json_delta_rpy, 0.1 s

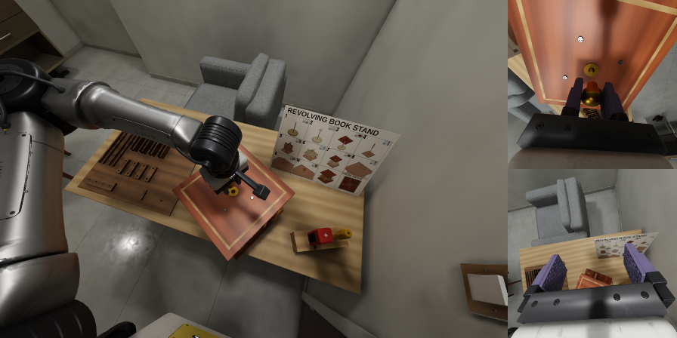R 647 29 727, 64 0 -77, 0 -100 0, 94. L 371 133 337, 0 0 -100, -87 50 0, 31. Base. Head 17 63. Camera 220 18 766, 43 13 -89, 30 -95 0

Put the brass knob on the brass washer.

{"left": {"position": {"x": 0.4, "y": -0.8, "z": -1.6}, "grip": 0.01}}
